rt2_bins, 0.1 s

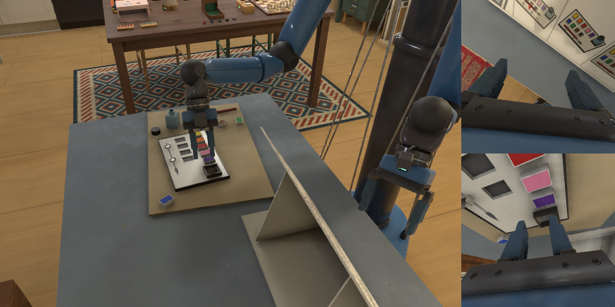R 628 -100 883, 18 48 -86, -93 35 0, 36. L 435 352 929, 47 18 -87, 17 -98 -11, 94. Base. Camera 981 619 1505, -41 -67 -62, -85 53 -1

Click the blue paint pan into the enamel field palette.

0 142 134 128 127 128 100 158 128 128 128 128 128 128 0 128 128 128
